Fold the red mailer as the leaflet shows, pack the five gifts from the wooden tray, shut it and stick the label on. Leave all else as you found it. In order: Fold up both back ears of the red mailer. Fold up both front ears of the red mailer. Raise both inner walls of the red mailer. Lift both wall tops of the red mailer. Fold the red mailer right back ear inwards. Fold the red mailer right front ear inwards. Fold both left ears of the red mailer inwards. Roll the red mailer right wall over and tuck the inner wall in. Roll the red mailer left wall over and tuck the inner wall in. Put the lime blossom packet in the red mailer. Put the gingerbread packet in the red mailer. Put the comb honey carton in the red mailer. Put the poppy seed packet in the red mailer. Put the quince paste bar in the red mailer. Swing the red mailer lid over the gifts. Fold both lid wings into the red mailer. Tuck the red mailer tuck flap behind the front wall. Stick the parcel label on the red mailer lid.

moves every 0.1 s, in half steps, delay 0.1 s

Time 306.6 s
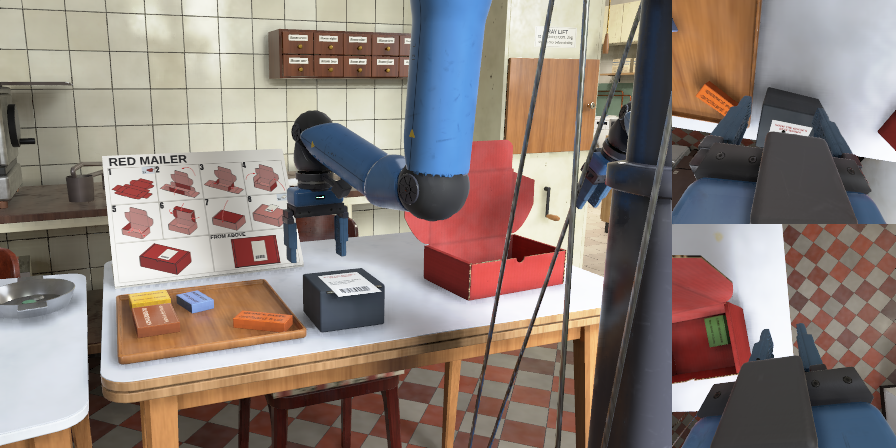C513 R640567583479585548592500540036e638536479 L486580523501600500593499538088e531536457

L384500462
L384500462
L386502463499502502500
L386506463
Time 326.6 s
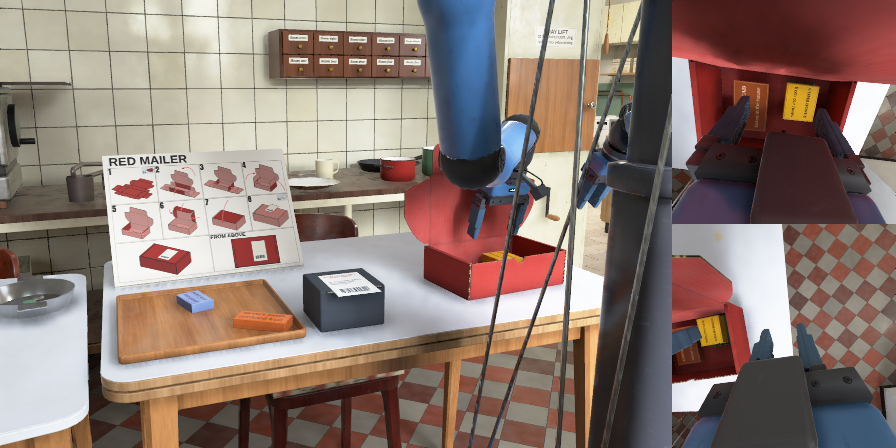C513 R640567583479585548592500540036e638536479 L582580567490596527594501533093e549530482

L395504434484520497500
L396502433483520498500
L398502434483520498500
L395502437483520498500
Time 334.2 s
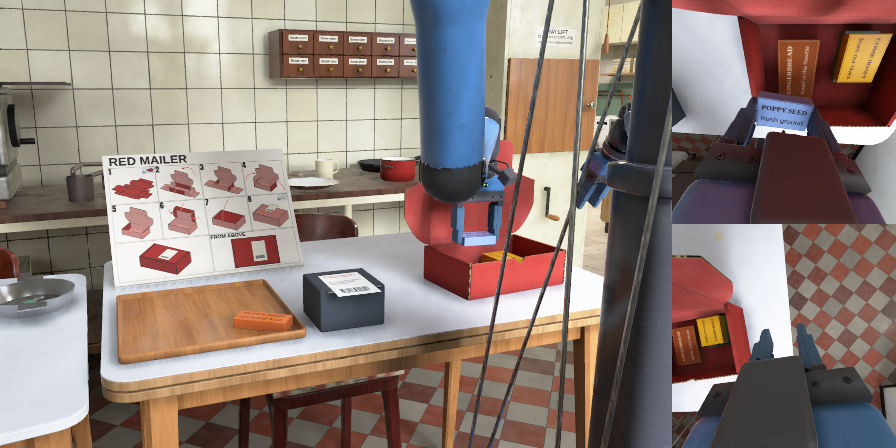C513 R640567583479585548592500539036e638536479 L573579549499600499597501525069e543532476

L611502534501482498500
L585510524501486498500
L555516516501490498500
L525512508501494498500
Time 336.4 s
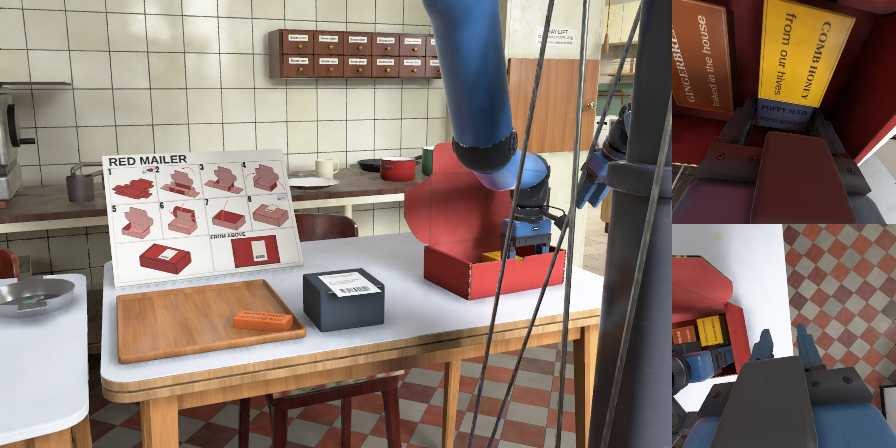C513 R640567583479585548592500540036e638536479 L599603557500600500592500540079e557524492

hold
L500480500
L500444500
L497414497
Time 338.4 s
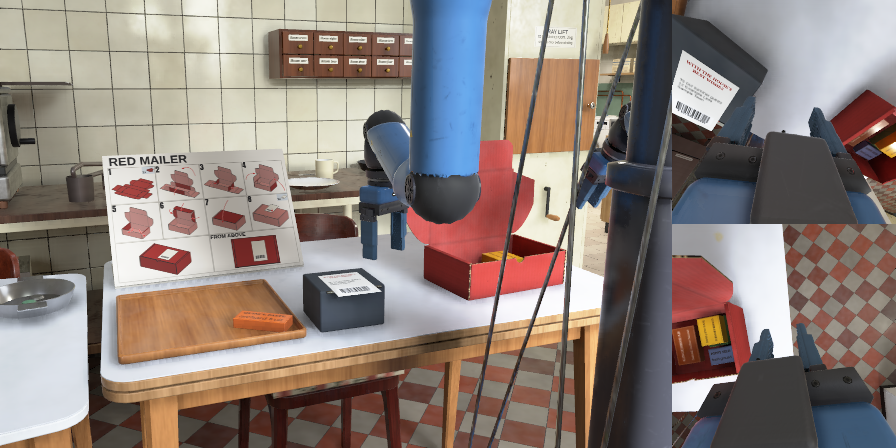C513 R640567583479585548592500540036e638536479 L522580530501600500568499574078e533536452

L395502437499476502500
L395502437499476502500
L395500437499476502500
L397502436499476502500
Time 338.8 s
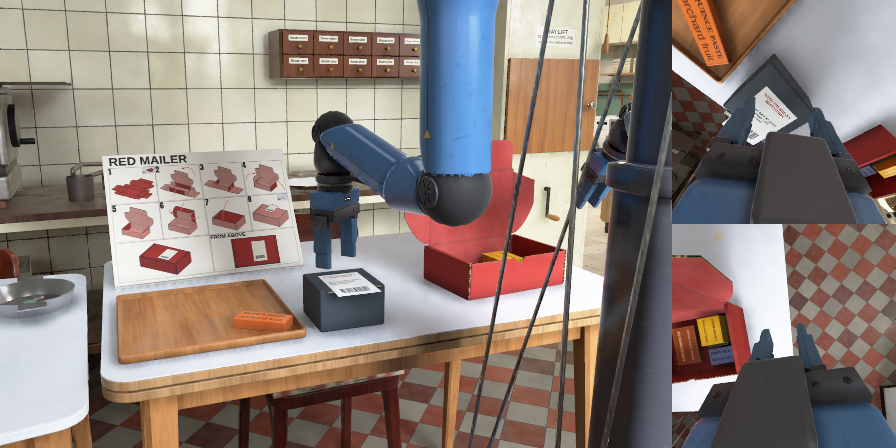C513 R640567583479585548592500540036e638536479 L496580515501600500551499586078e536535448

L397504436497474503500
L400516438497474503500
L408536444499476502500
L432552459500482503500
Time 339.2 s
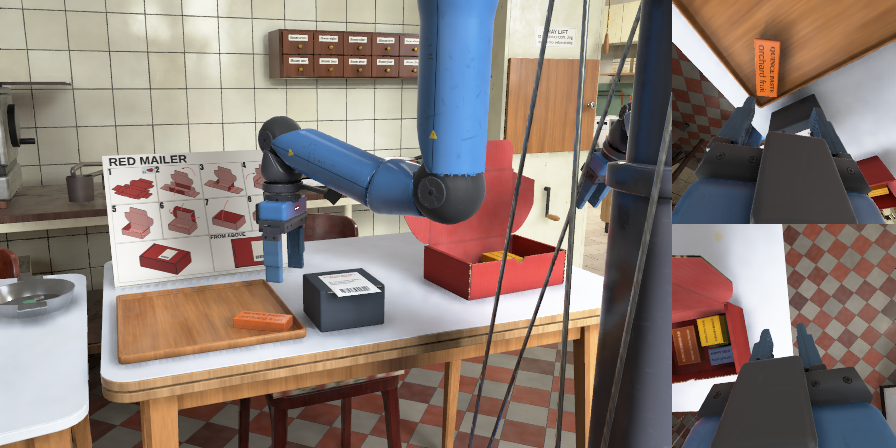C513 R640567583479585548592500540036e638536479 L473582502501600500534499594078e535536452

L464558477
L487544491499496502500
L497520497
hold
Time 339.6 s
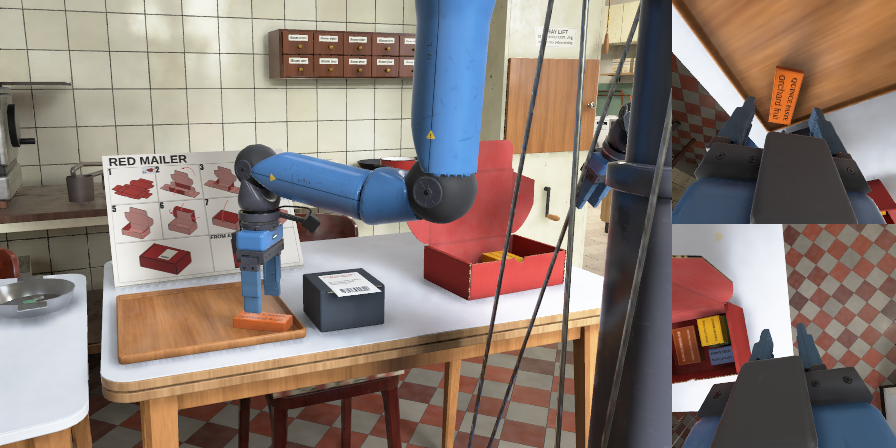C513 R640567583479585548592500540036e638536479 L466593498501600500528500596078e533536454

hold
hold
L497526500
L496548502500502500500
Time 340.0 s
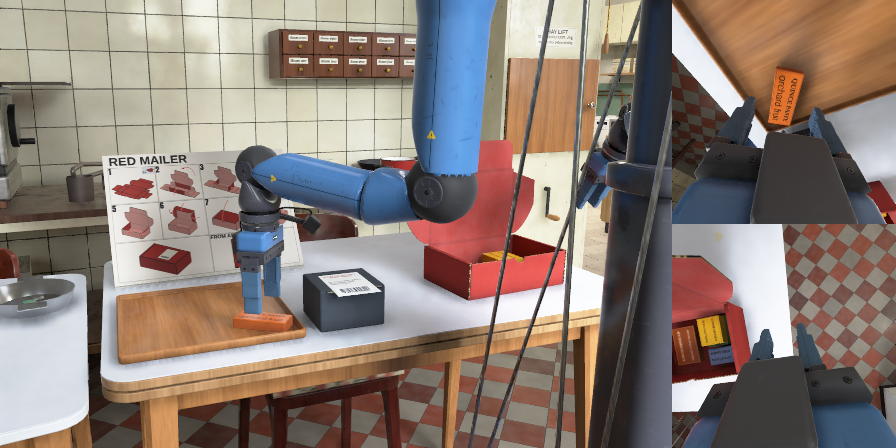C513 R640567583479585548592500540036e638536479 L466594498500600500528500596078e533536454

L497542500
L500528500
L500514500
L500504500
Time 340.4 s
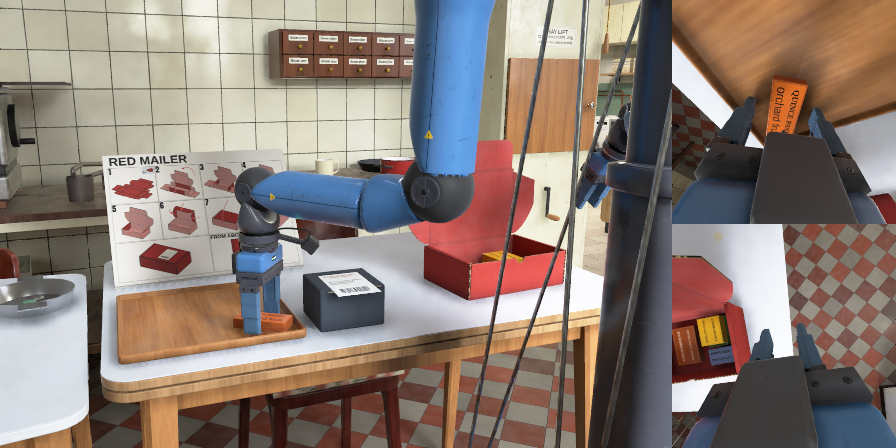C513 R640567583479585548592500540036e638536479 L466602498501600500528500596078e532536454

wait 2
L500500500500500500460
L500500500500500500460
L500498500500500500460
hold
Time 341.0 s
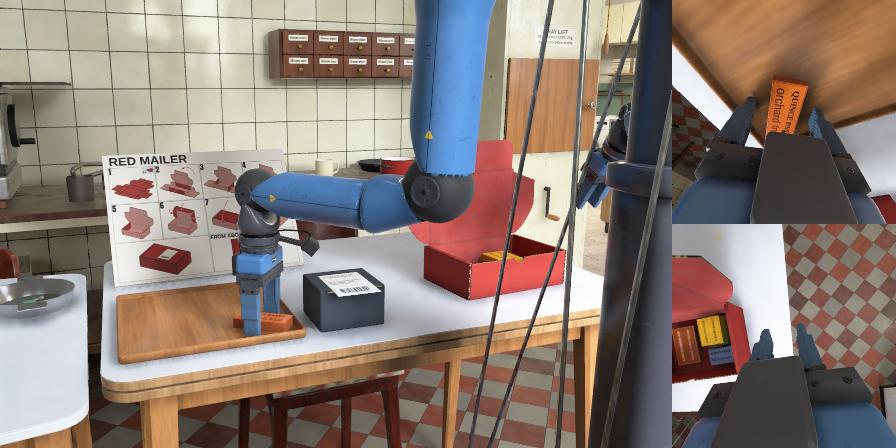C513 R640567583479585548592500540036e638536479 L466602498500600500528500596073e532536454

L501500498500500500465
hold
L500500500
hold
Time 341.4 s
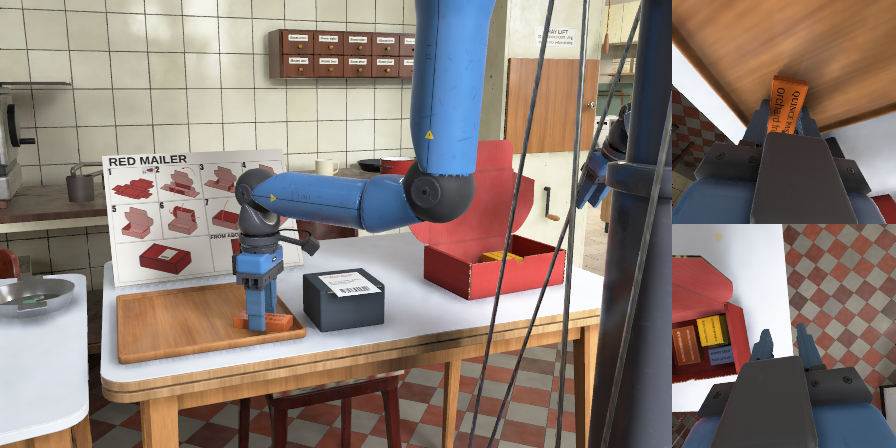C513 R640567583479585548592500540036e638536479 L466602498500600500528500596040e532536454

hold
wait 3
L500466500
L502428501
L510406506500504500500
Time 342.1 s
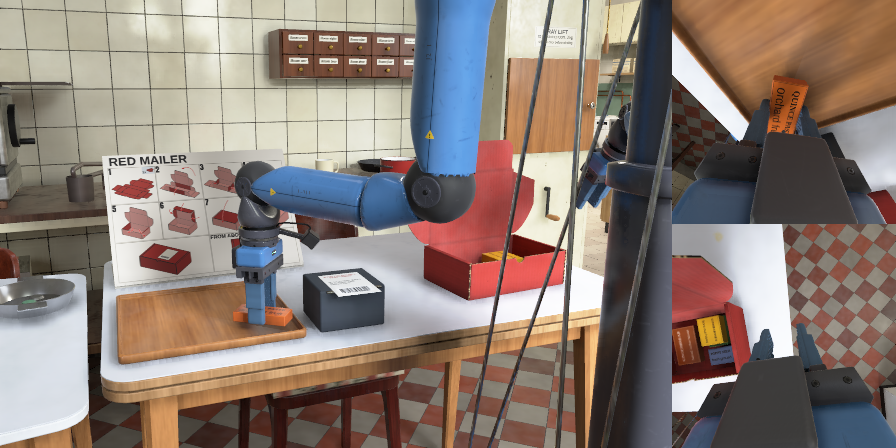C513 R640567583479585548592500540036e638536479 L466597498500600500528500596039e533536454

L525402514500508500500
L552426532500514500500
L580456549498520499500
L593480558498524499500
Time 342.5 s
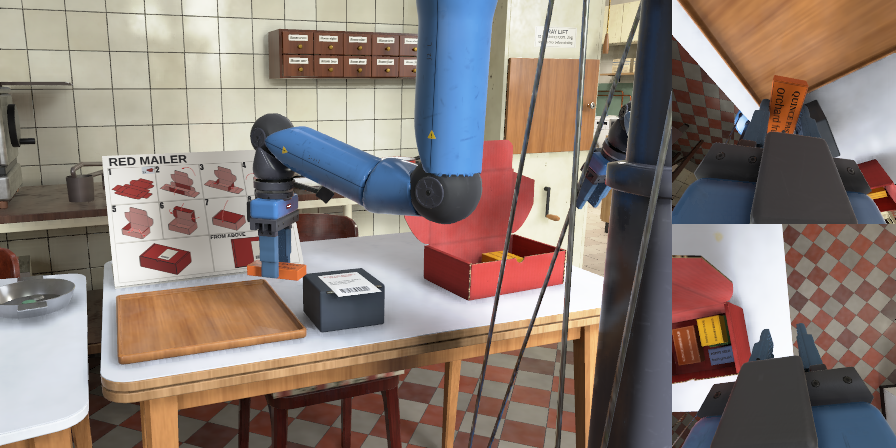C513 R640567583479585548592500539036e638536479 L472580501499600500534500594039e534536453

L599494560501524498500
L599500560501522498500
L599500560501522498500
L599500560501524498500
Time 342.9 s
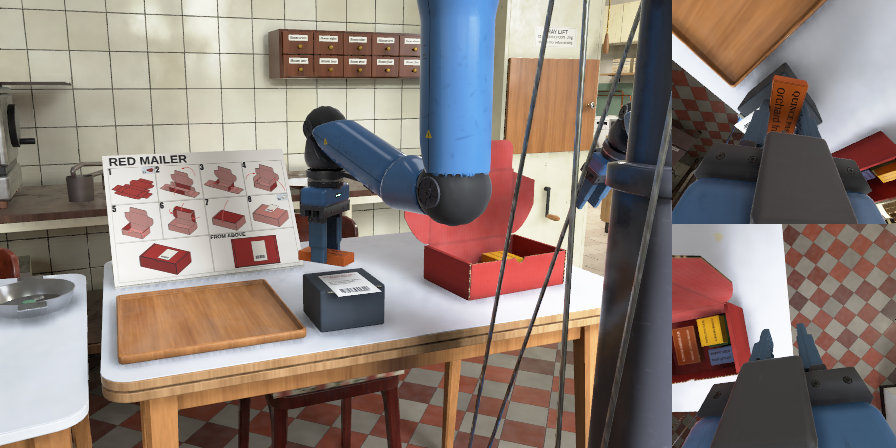C513 R640567583479585548592500539036e638536479 L496578516499600499552501585039e536536449

L599500560501524498500
L599500560501522498500
L599500560500522497500
L600500559500524497500
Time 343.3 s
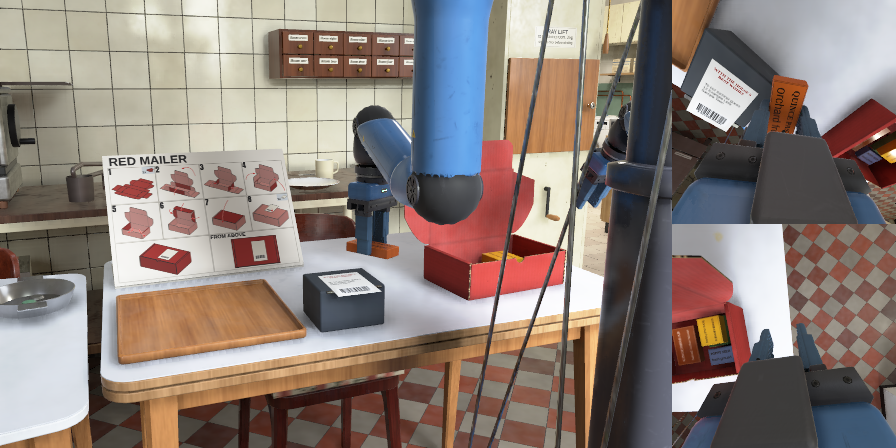C513 R640567583479585548592500539036e638536479 L518578529499600500566501575039e534536451

L600500559501524498500
L601500557501524498500
L601502557501524498500
L601502557501522498500
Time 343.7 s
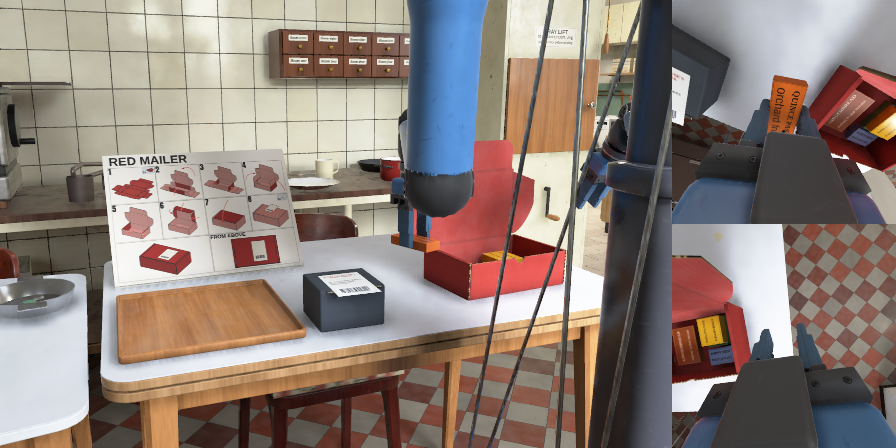C513 R640567583479585548592500539036e638536479 L538578539499600500578501563039e533535461

L603502556500522497500
L603502556500524497500
L598504555501524498500
L576510540501518498500
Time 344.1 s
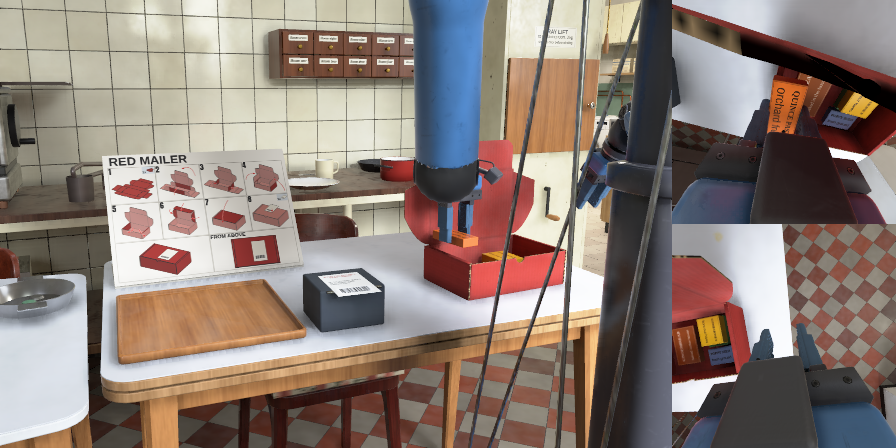C513 R640567583479585548592500539036e638536479 L563579553500600499589501546039e539533476

L548516524501510498500
L523510513
L507502504500502500500
hold
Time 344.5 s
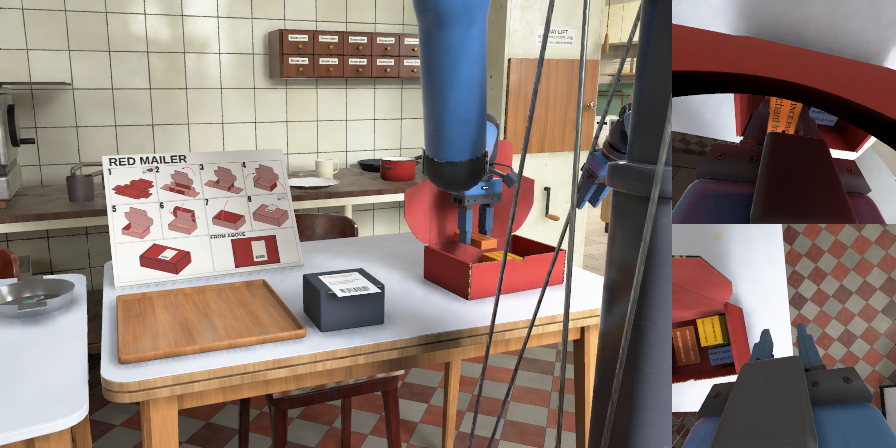C513 R640567583479585548592500539036e638536479 L572581558500600500592500540039e544530483

hold
L500524500
L498552499
L498566499
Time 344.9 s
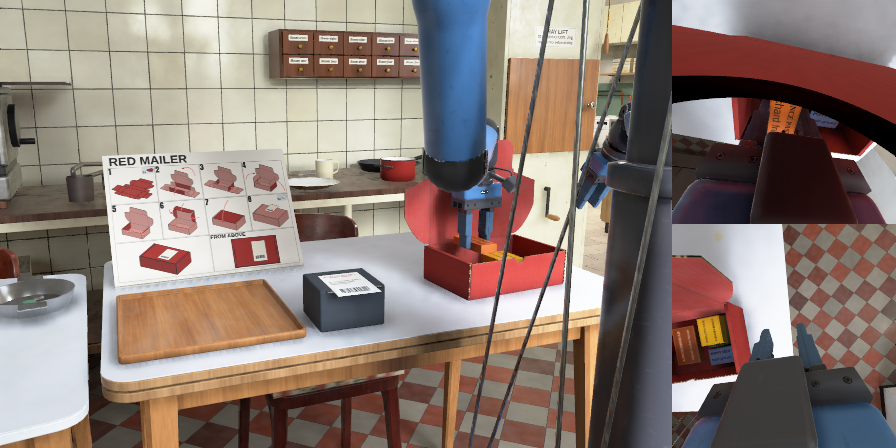C513 R640567583479585548592500539036e638536479 L572586557500600499592501540039e544530483

L500566500
L500546500
L500524500
L498510499
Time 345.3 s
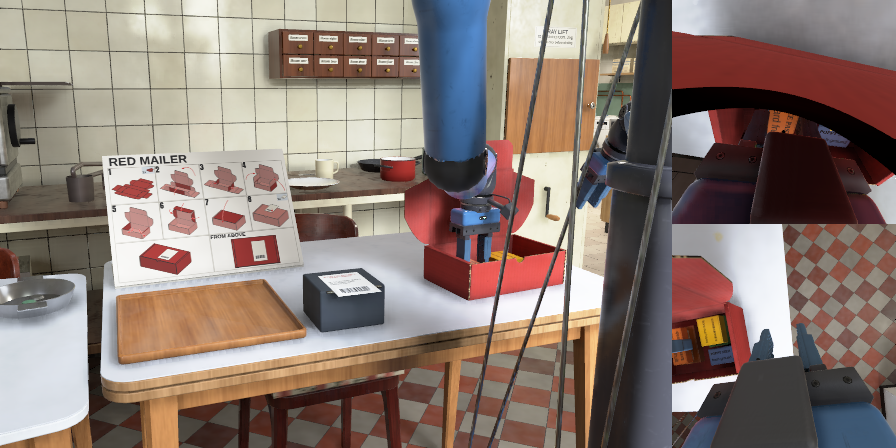C513 R640567583479585548592500539036e638536479 L572598557500600499592500540039e544530483

hold
hold
R500500500500500500464 L501500498500502500510
L501500498500502500509
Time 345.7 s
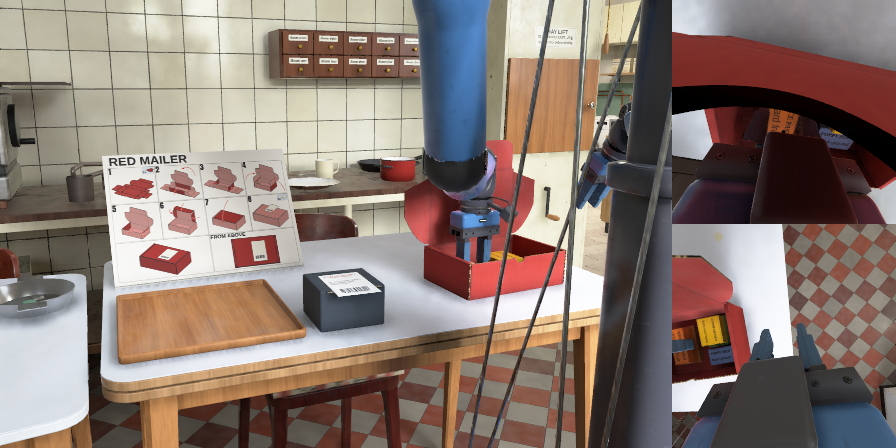C513 R640567583479585548592500540036e638536479 L572598557500600500592500540039e544530483

L500500500
hold
hold
hold
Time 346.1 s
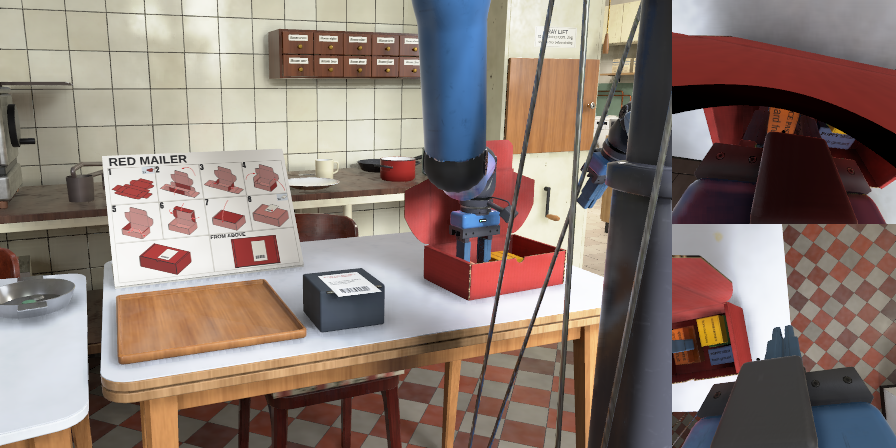C513 R640567583479585548592500540005e638536479 L572598557500600500592500539039e544530483

hold
hold
R488488505509502502500 L500486500
R467468516523506507500 L501464498
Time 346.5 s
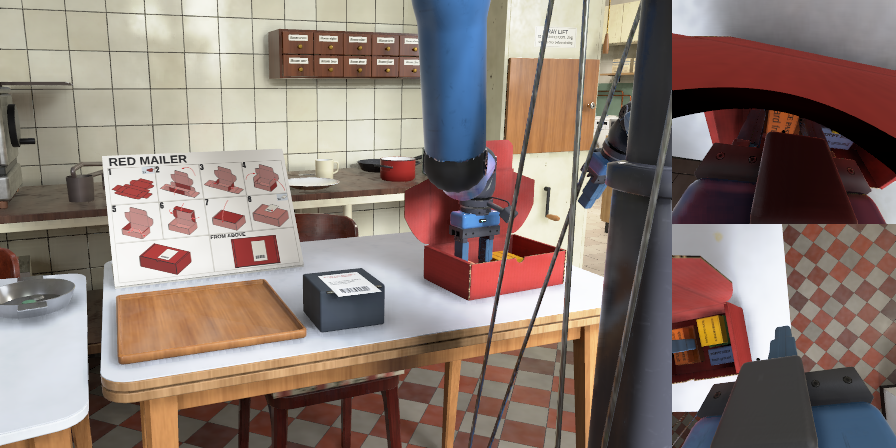C513 R640567583479585548592500540000e638536479 L572599557500600500592500539048e544530483

R449450525536510510500 L501444498
R438436531546514511500 L500430500
R440438529545514510500 L498434499
R450450523535510509500 L500448500
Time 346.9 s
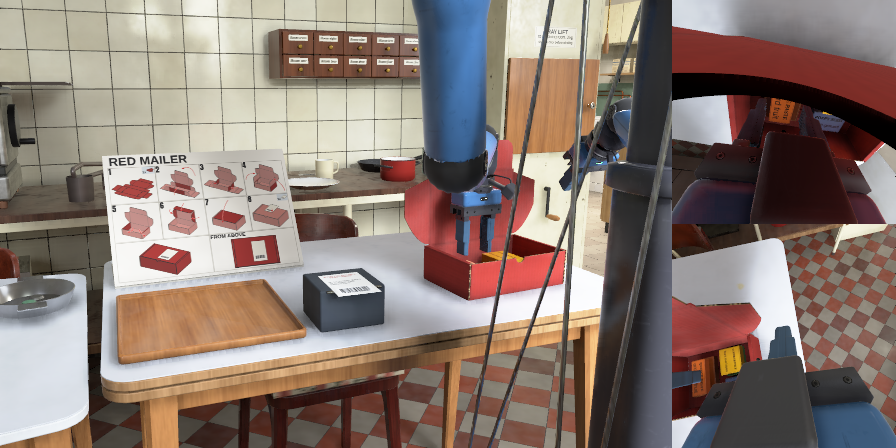C513 R628555590480566572595496531000e637535471 L572585557500600500592500539048e544530482

R470468516523506507500 L500468500
R488486508
hold
L500500500
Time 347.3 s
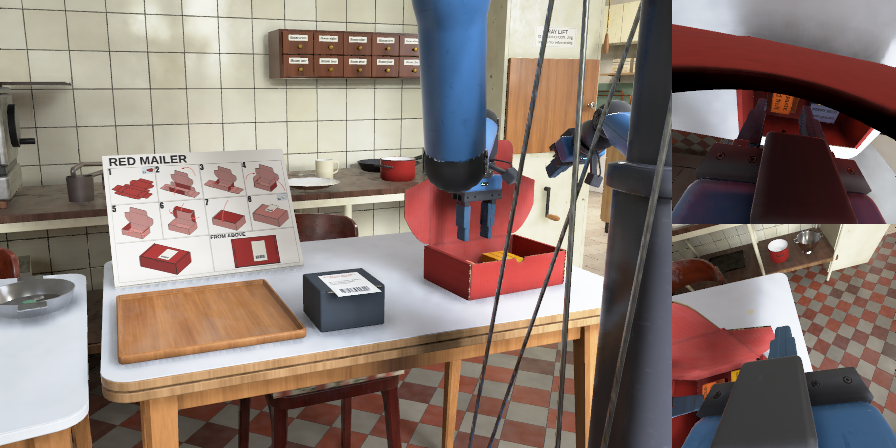C513 R623550593481555581596495526000e638535467 L572580557500600500592500539048e544530483

hold
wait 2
B496498504
B490493510
B483487517
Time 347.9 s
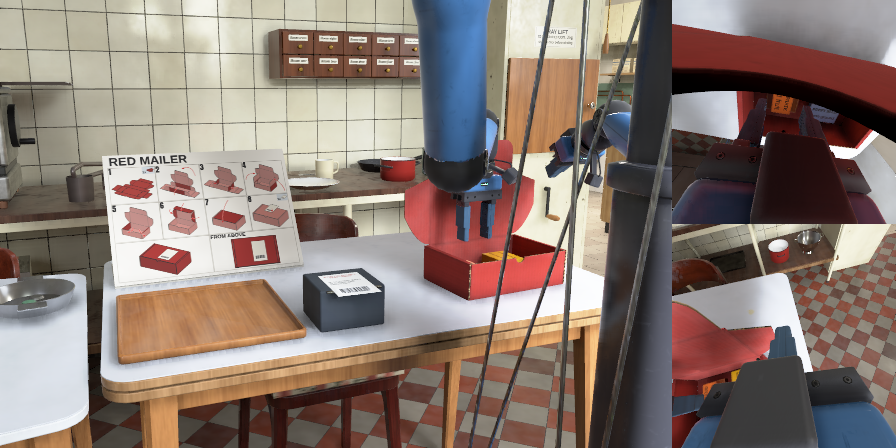C513 R623550593480555581596495526000e639535466 L572580557500600500592500539048e544530482

B477482523
B471478529
B466474534
B463471537
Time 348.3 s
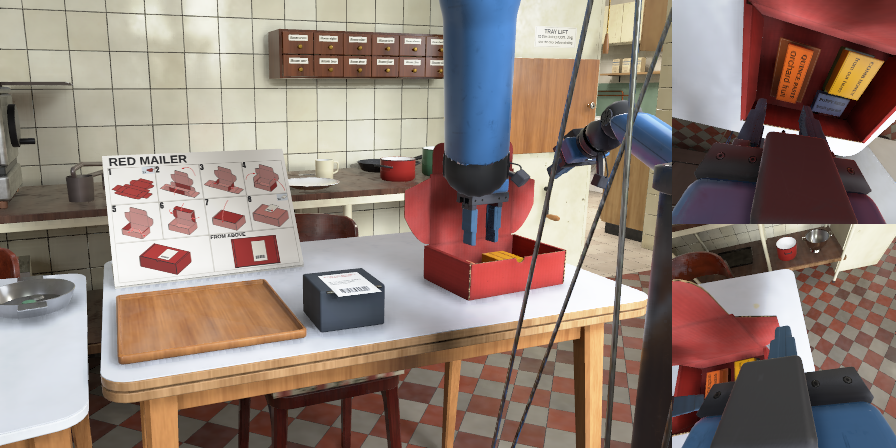C513 R622550587475555580594495533000e647535462 L574580548500600500589500546048e552530471

B462470539
B462470540
B462470540
B463471538
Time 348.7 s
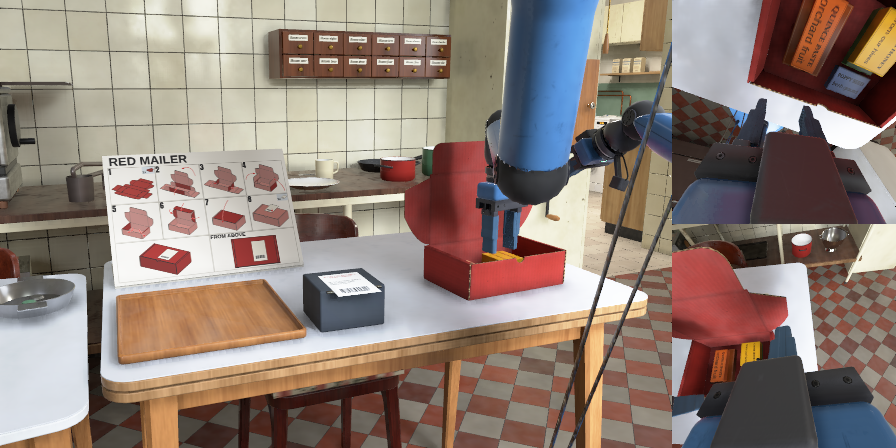C513 R622550578466555577590495543000e662535456 L578580534500600500584500555048e566530454

B466473535
R500500500 B470476531
B475481526
B481486520
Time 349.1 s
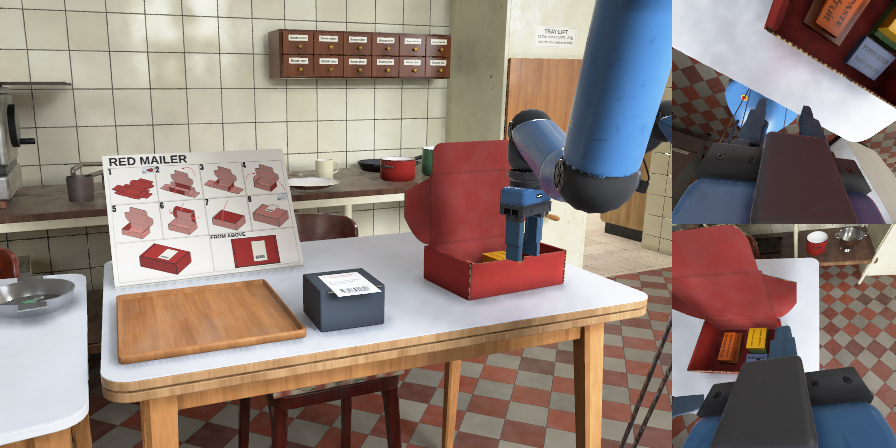C513 R624550567457554572584495554000e676535452 L586579518500600500576500565048e581530439

B488491513
B494496506
hold
hold
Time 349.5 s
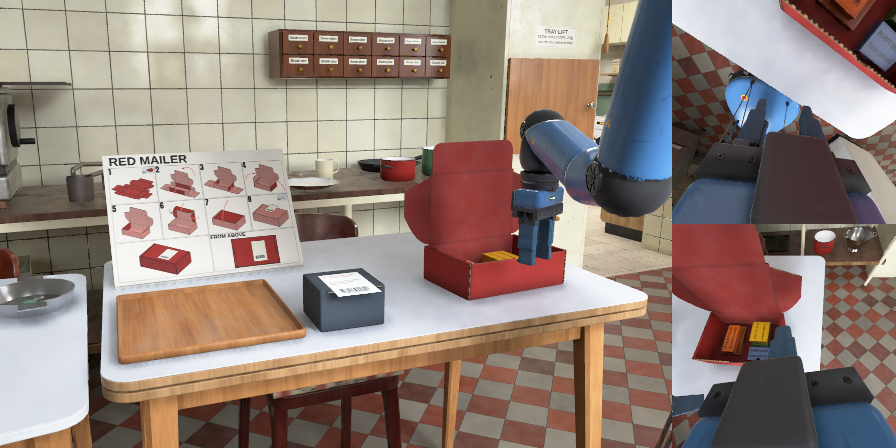C513 R625550564454554570582496557000e682535451 L589579513500600500573500568048e587530434

hold
hold
hold
R478484510509502505500 L469488510506504500500
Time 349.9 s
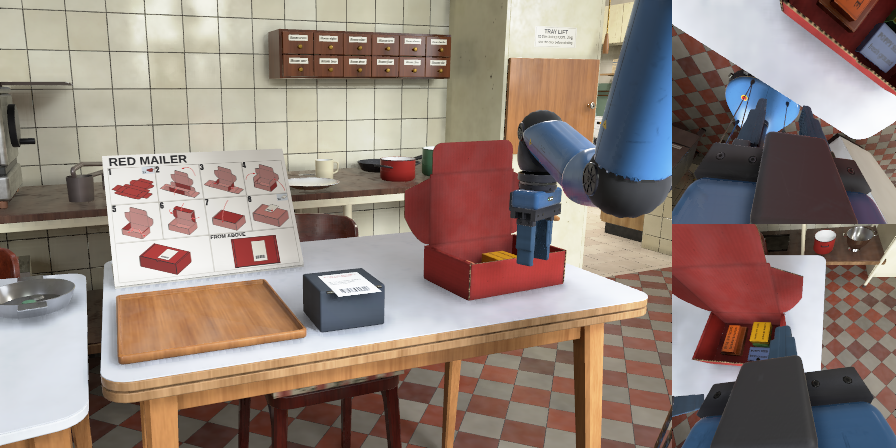C513 R624550564454555570582495558000e681535451 L588580514500600500573500568048e587530434

R452470524516506512500 L435478525513510498500
R436462534522508514500 L412472534515512498500
R429458536527508518500 L400468538518514497500
R426452536528510519500 L396464539520514499500
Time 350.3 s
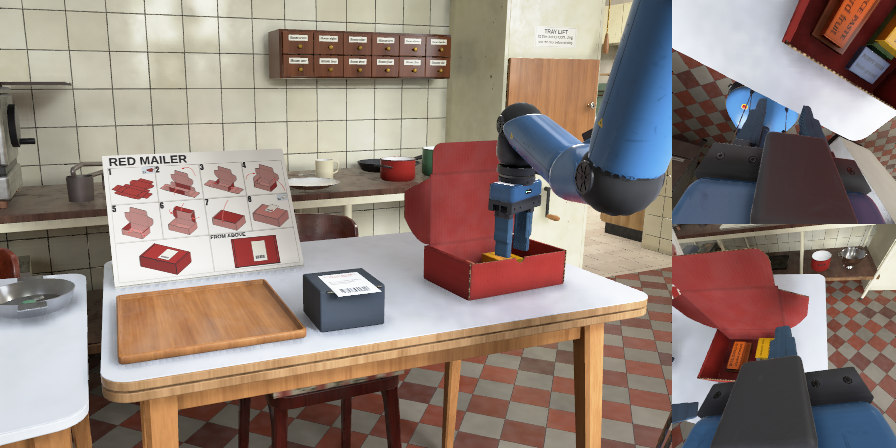C513 R616544569453543577584495554000e681535455 L576576518502600507577494563048e583530436

R427450534528510519500 L399462539520514499500
R427452534528508519500 L400464538520516499500
R428454533527508518500 L400464538520514499500
R433456531525508517500 L405466536518512497500
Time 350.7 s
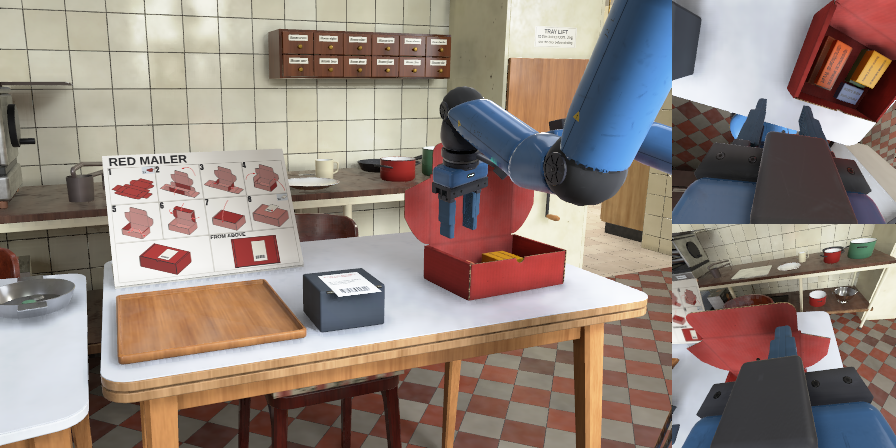C513 R599534577455518587588496546000e675536465 L553568527506597522584484552048e575527440

R437458530524508515500 L412470534518512497500
R446464525521506513500 L424474529516512500500
R457470518516506512500 L440476522511508499500
R475480510511504509500 L464484514508504499500
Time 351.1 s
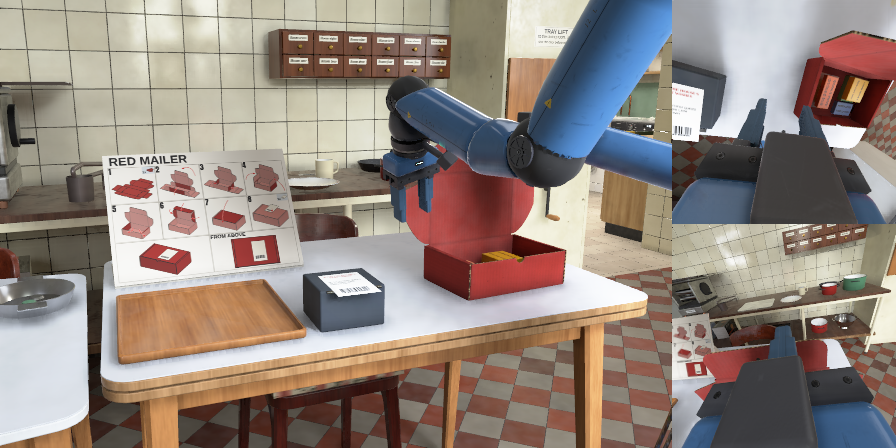C513 R585525584459497591591499541000e665534474 L534561535510594534588476541048e564522446

R492490503
L500496500
hold
hold
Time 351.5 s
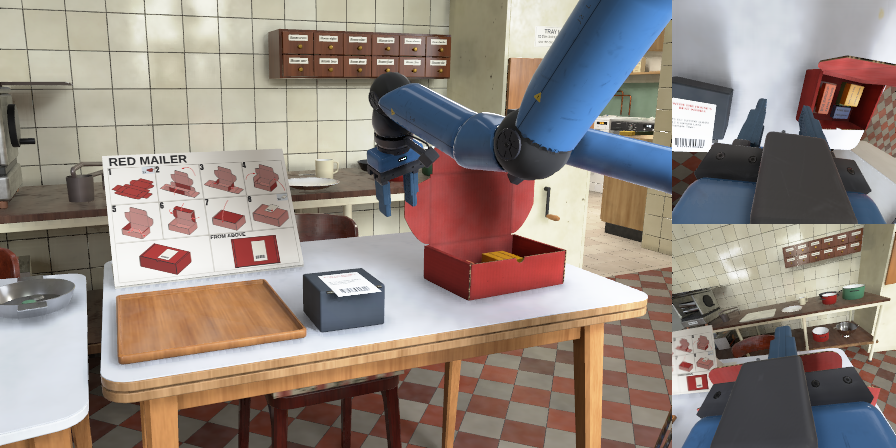C513 R581522586461491592592500539000e662533477 L529559537511592537589474538048e561520447

hold
R499518502 L498500499500500500460
R500532500500498500500 L500500500500500500460
R503526497 L500500500500500500460
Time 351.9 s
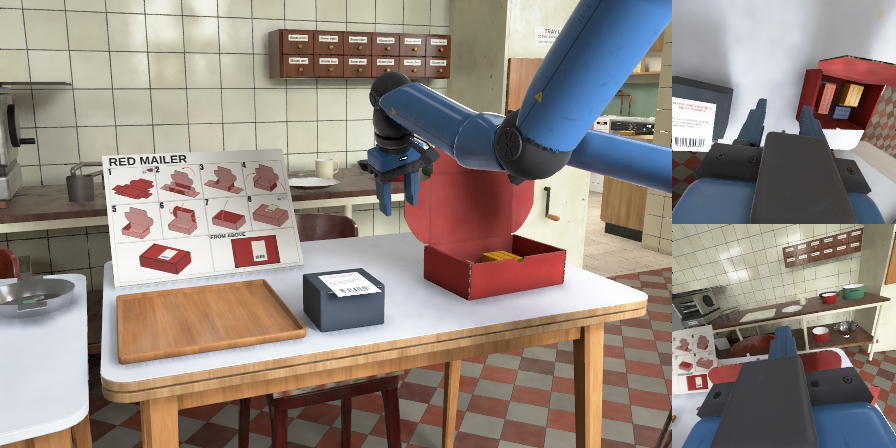C513 R581524586461491592592500539000e662533477 L529559537511592537589474538048e562520447

R506514490
R510508480 L500498500500500500467
R515512468
R519516461 L500500500
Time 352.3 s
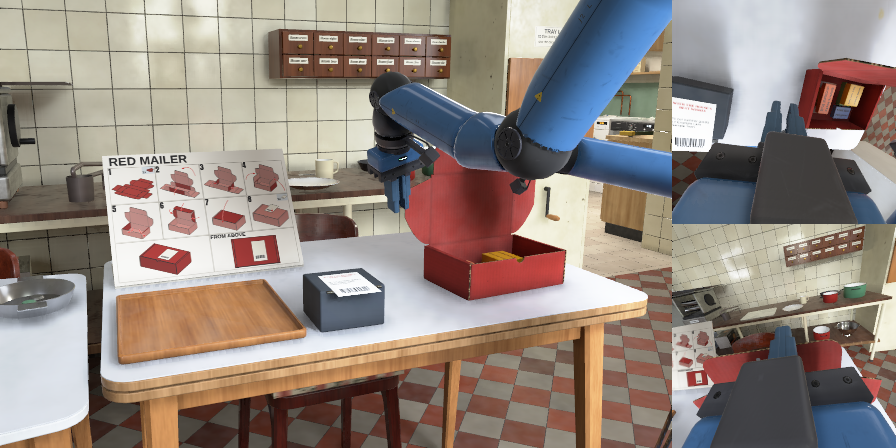C513 R582527583460491591592500540000e664534475 L529559537511592537589474538007e561520447

R520522459498500499500
R514526469
R507528483
R505530491
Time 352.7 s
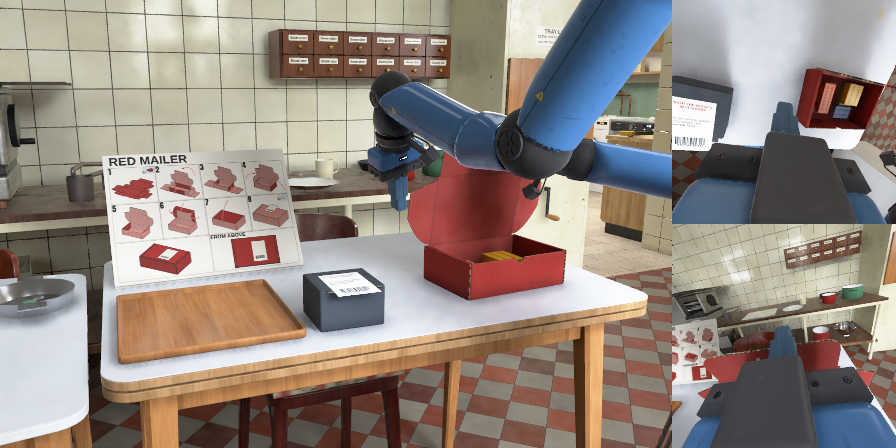C513 R586528575460489591592500540000e669535469 L529558537511592537589474538000e561520447

R504532493
R505536491
R505542488
R504548490
